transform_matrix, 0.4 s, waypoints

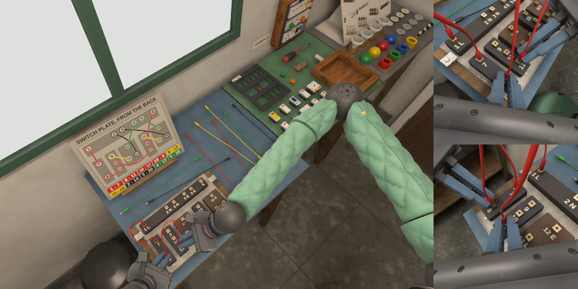R 619 169 72, 32 63 -70, 89 -45 0, 7. L 619 235 71, 33 -63 -70, -89 -46 0, 7. Base. Camera 394 245 1028, 38 -35 -86, -66 -75 2
right matrix: 0.319 0.891 0.322 0.619 0.626 -0.454 0.635 0.169 0.712 -0.001 -0.702 0.072; gripper: 0.007
left matrix: 0.319 -0.890 0.326 0.619 -0.626 -0.456 -0.633 0.235 0.712 -0.002 -0.702 0.071; gripper: 0.007
base: 0.000 0.000 0.000

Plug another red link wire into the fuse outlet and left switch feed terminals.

right matrix: 0.322 0.891 0.319 0.618 0.632 -0.454 0.629 0.169 0.705 -0.001 -0.709 0.066; gripper: 0.000
left matrix: 0.320 -0.890 0.326 0.619 -0.629 -0.457 -0.629 0.235 0.708 -0.004 -0.706 0.066; gripper: 0.000
